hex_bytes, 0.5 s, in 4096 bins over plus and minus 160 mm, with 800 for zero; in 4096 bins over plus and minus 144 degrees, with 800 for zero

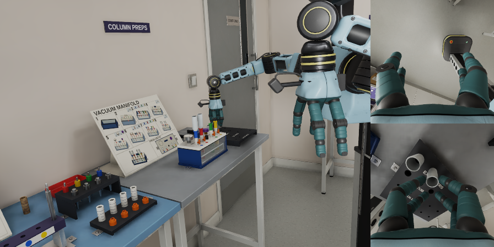R 131 367 1460, 0 100 0, -17 0 99, 22, tips 19 -19 131, 19 19 131, -19 13 131, -19 -15 131. L 245 185 544, 0 100 0, 5 0 100, 112, tips 19 66 131, 19 -66 131, -19 -66 131, -19 66 131. Base. Camera 451, -2 23 97, 100 9 0

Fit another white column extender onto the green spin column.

80C7E66288007FF804F9B80086D7E18007737D18007767CE8008677D2800800800800800800000800800800800800800800800800800800800800800800
